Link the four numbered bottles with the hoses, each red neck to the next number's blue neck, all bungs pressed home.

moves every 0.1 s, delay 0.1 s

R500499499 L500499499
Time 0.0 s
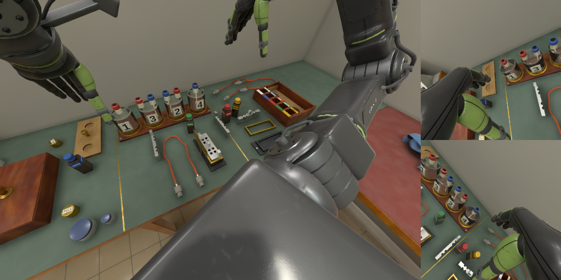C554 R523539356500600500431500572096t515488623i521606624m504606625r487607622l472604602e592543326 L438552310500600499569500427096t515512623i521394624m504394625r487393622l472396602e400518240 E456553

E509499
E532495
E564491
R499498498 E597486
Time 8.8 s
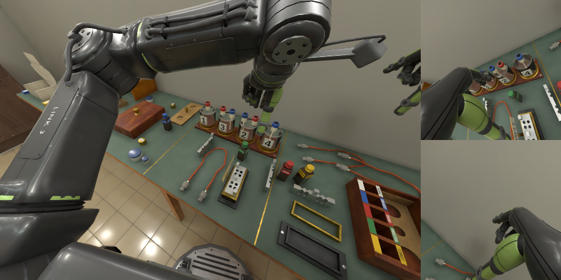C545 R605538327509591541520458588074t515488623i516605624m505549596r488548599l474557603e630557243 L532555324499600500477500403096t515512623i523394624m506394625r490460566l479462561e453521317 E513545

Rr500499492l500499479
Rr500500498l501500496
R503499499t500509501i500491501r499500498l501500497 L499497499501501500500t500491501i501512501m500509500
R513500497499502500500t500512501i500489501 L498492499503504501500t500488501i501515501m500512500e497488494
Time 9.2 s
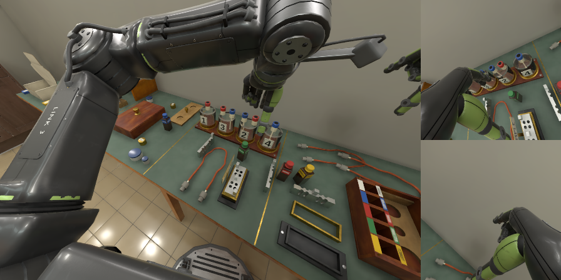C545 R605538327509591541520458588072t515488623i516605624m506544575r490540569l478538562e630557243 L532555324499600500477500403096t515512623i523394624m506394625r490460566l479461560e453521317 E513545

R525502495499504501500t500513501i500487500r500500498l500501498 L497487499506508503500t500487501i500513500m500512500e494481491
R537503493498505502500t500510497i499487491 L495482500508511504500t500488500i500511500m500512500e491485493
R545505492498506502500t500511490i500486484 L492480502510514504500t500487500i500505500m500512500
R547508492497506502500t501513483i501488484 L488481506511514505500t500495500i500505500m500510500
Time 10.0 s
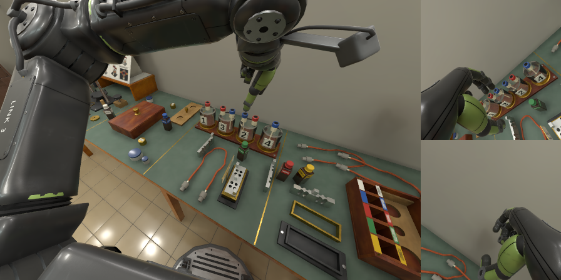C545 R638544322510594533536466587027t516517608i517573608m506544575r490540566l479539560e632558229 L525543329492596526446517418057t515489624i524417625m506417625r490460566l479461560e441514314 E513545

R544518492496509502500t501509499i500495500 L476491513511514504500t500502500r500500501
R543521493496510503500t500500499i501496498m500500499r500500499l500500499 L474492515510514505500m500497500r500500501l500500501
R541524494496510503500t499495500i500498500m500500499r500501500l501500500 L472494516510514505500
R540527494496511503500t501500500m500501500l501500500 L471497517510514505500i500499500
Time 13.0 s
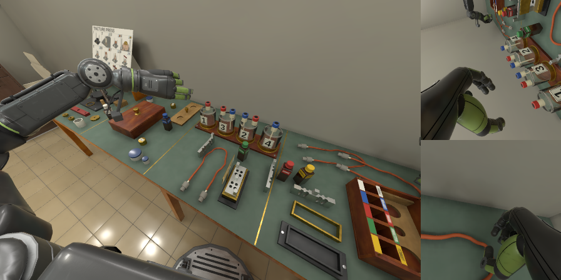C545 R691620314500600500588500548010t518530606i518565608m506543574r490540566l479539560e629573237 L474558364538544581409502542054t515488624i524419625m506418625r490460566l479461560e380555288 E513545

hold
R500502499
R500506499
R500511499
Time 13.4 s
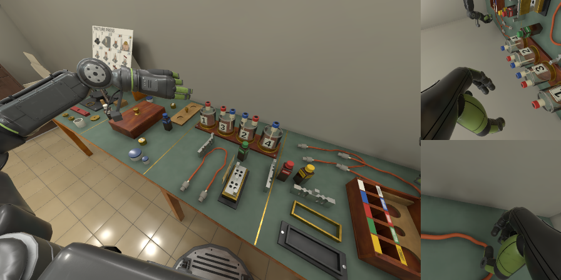C545 R691620314500600500588500548010t518530606i518565608m506543574r490540566l479539560e629574237 L474558364538544581409502542054t515488624i524419625m506418625r490460566l479461560e380555288 E513545

R500514499
R500515499501501500500
R501514499
R500511499
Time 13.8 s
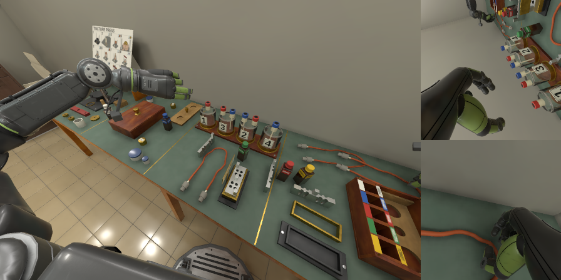C545 R691627314500600500588500547010t518530606i518565608m506543574r490540566l479539560e629576237 L474558364538544581409502542054t515488624i524419625m506418625r490460566l479461560e380555288 E513545

R499507499
R499503500
hold
hold
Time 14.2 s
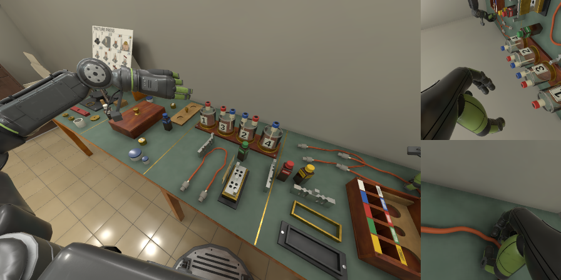C545 R692631314500600500588500547010t518530606i518565608m506543574r490540566l479539560e628577238 L474558364538544581409502542054t515488624i524419625m506418625r490460566l479461560e380555288 E513545

hold
R499500499t500505500i501495500
R499502499
hold
R499502499i500496501
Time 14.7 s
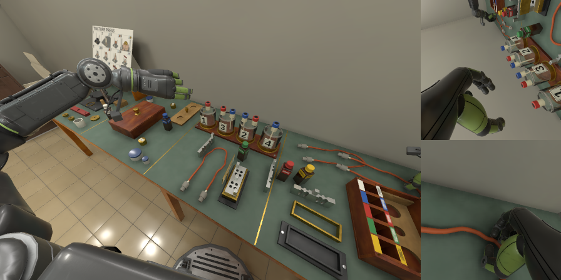C545 R692631314500600501588499547005t518533606i518561607m506543574r490540566l479539560e628577238 L474558364538544581409502542054t515488624i524419625m506418625r490460566l479461560e381555288 E513545

Ri500496501
Rt500497501i500496501
Rt500496500i500495500
Ri500495500
Ri501495500
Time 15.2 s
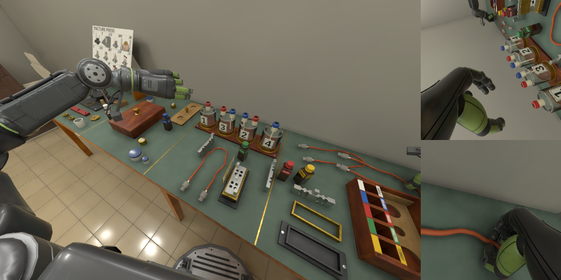C545 R692631314501600501588499547003t518532606i519556607m506543574r490540566l479539560e628577238 L474558364538544581409502542054t515488624i524419625m506418625r490460566l479461560e381555288 E513545

Ri500496500
R498500499i500496500
Ri500496500
R499500499
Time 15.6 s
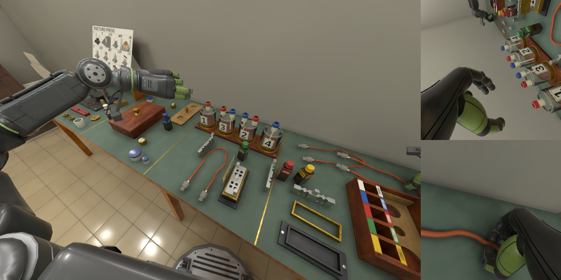C545 R692631314500600501588499547002t518530606i519552607m506543574r490540566l479539560e628577238 L474558364538544581409502542054t515488624i524419625m506418625r490460566l479461560e381555288 E513545

Ri501496499
Rt500502499i500499499l500500499
Rt500505498i501497498m500500498r500500498l500500498
Rt500507497i501494496m500500497r500500497l500500497
Ri501494497m500500497
Rt500506497m500500497r500500497l501501497
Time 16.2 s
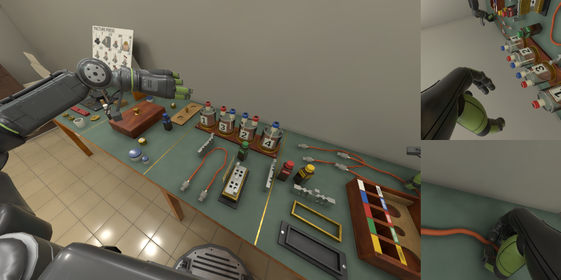C545 R692631314500600501588499547000t518533606i519552608m506544572r490540564l479539558e628577238 L474558364538544581409502542054t515488624i524419625m506418625r490460566l479461560e381555288 E513545

Ri502492496m500500497r500500497
R500500499t500506497m500500497l501501498
Rm500500497r500500497l500500498
Rm500500497l500500498
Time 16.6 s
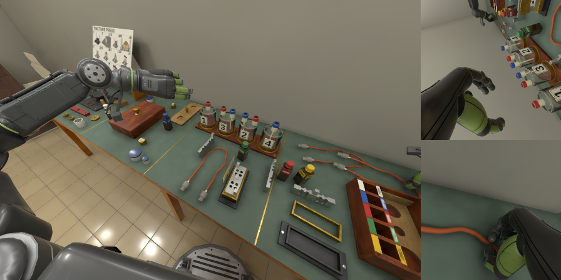C545 R692631314500600501588499547000t518534607i519552608m506544568r491540561l479540555e628577238 L474558364538544581409502542054t515488624i524419625m506418625r490460566l479461560e381555288 E513545

R499497499m500500497r499500497l500500498
R499490499m500500497l500501498
R498480500m500500497r500501498
R494471501t500507496m500501498l500501499
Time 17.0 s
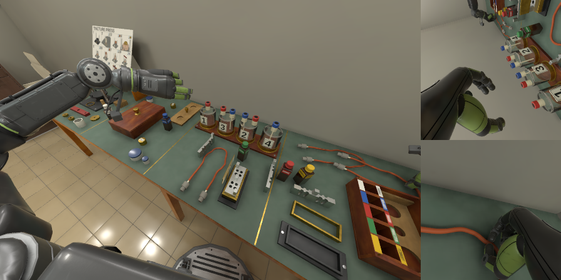C545 R691628314500600500588500547000t518534607i519552609m506544565r490540558l479541552e628577237 L474558364538544581409502542054t515488624i524419625m506418625r490460566l479461560e380555288 E513545

R488465503r500501499l500501499
R480460505501499499500r499501499e506485492
R473459508502497498500
R468461509505495495500r500502499
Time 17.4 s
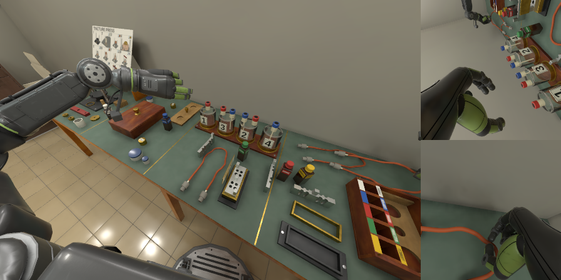C545 R685613316501600502588498548000t518534607i519552609m506545563r490541557l478542551e630572234 L474558364538544581409502542054t515488624i524419625m506418625r490460566l479461560e380554288 E513545

R465463510507493493500
R462465510507493492500
R468471509506494493500
R482484505504496497500
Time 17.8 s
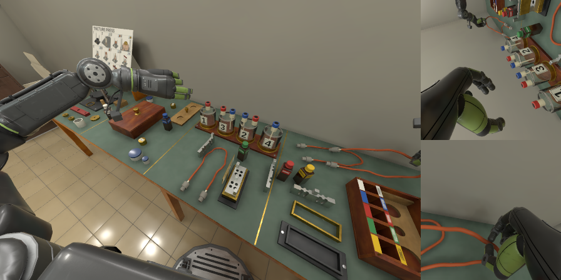C545 R670597321512599512582484555000t518534607i519552608m506545563r490543556l478542551e632568227 L474558364538544581409502542054t515488624i524419625m506418625r490460566l479461560e380555289 E513545

hold
hold
hold
R499499500
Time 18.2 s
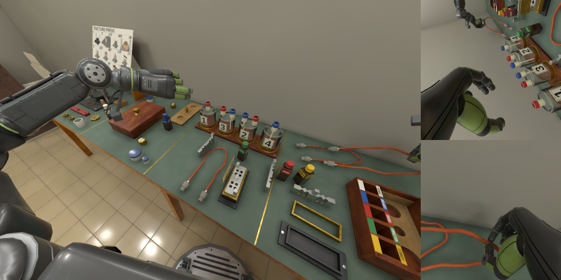C545 R668595322513598514580481557000t518534607i519552608m506545563r490543556l478542551e632567226 L474558364538544581409502542054t515488624i524419625m506418625r490460566l479461560e380555288 E513545

hold
hold
R500499500
hold
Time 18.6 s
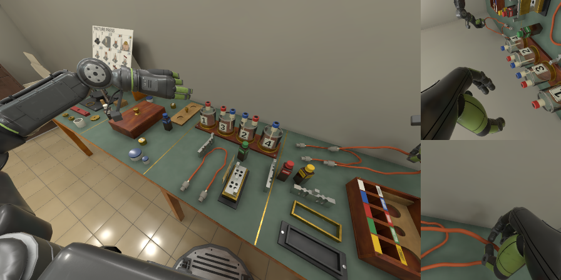C545 R668595322512598514580482557000t518534607i519552608m506545563r490543556l478542551e632567226 L474558364538544581409502542054t515488624i524419625m506418625r490460566l479461560e381555288 E513545

hold
hold
R483484504503497496500
R468469509507494493500
R464462510508493492500
